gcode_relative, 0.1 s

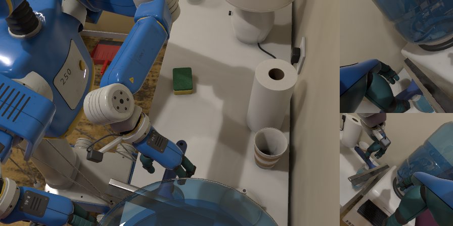R 287 -436 345, 0 0 -100, 100 0 0, 96, tips 15 -12 123, 21 106 124, 4 106 125. L 442 -277 273, -1 0 -100, -99 16 1, 54, tips 15 -13 124, 21 -82 126, 4 -82 125. Camera 558 -618 1032, -15 54 -83, 98 18 -6

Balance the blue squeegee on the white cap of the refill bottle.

T2 G91 G1 X-1.1 Y6.1 Z13.6 A0.0 B0.0 C0.0 S73.0
